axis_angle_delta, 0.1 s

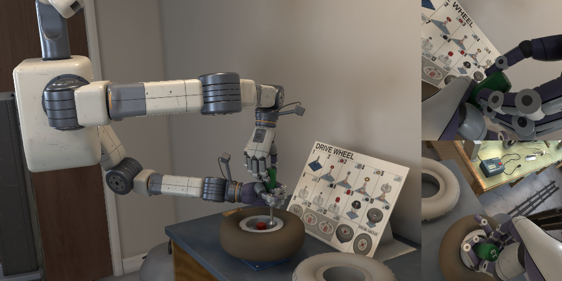R 596 -90 1107, 27 20 -94, -76 -56 -33, 25, tips 15 27 124, 20 68 125, 4 66 125, -12 62 122, -28 64 110. L 619 -149 1057, 35 -94 -3, -94 -35 6, 13, tips 15 -6 124, 20 -36 72, 5 -34 70, -10 -33 63, -21 -37 55. Base. Camera 86 -1429 1562, 24 94 -24, 96 -26 -6

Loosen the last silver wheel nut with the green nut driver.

right position: 0.0 0.0 0.0; rotation: 0.46 -0.89 0.07 0.3; gripper: 1.0; thumb: 0.1 1.2 -0.3; index: 0.0 -1.2 -0.3; middle: 0.1 -0.5 -0.1; ring: 0.0 0.0 0.0
left position: 0.0 0.0 0.0; rotation: 0.81 -0.37 0.46 0.1; gripper: 1.5; thumb: 0.0 0.0 0.0; index: 0.1 -0.2 -0.5; middle: 0.0 -0.2 -0.5; ring: 0.0 -0.3 -0.3; little: 0.0 -0.1 -0.1
base: 0.0 0.0 0.0
